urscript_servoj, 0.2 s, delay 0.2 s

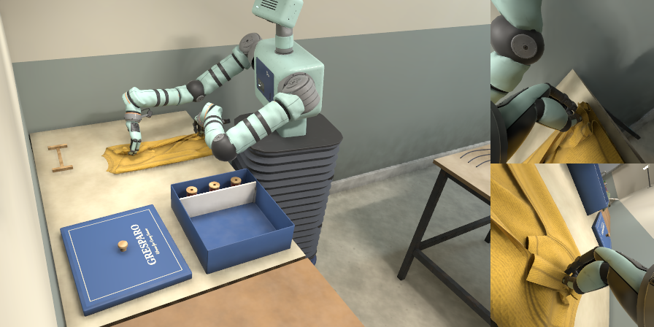R joints 55 13 -18 61 82 -90 -52, 607 -51 30, 31 -1 -95, -11 99 -4, 0, tips 15 36 103, 19 48 105, 4 47 105. L joints 65 20 -82 108 47 -52 46, 314 -153 26, 4 -19 -98, -19 96 -19, 0, tips 14 -35 103, 17 -48 105, 3 -47 105. Torso joints 239. Base. Camera 700 1380 923, -31 -78 -55, -94 32 8
servoj([0.9672, 0.2261, -0.3070, 1.0612, 1.4346, -1.5712, -0.9157]) # right
rq_move(255) # right
set_thumb([0.015, 0.036, 0.103]) # right
set_index([0.019, 0.048, 0.105]) # right
set_middle([0.004, 0.047, 0.105]) # right
servoj([1.1428, 0.3543, -1.4264, 1.8913, 0.8277, -0.9081, 0.8113]) # left
rq_move(255) # left
set_thumb([0.014, -0.035, 0.103]) # left
set_index([0.017, -0.048, 0.105]) # left
set_middle([0.003, -0.047, 0.105]) # left
set_torso([0.239])
set_base([0.000, 0.000, 0.0000])

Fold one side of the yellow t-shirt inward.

rq_move(219) # right
set_thumb([0.012, 0.026, 0.105]) # right
set_index([0.018, 0.051, 0.105]) # right
set_middle([0.004, 0.051, 0.106]) # right
rq_move(222) # left
set_thumb([0.013, -0.028, 0.104]) # left
set_index([0.018, -0.051, 0.105]) # left
set_middle([0.003, -0.050, 0.105]) # left
set_base([0.000, 0.000, -0.0002])
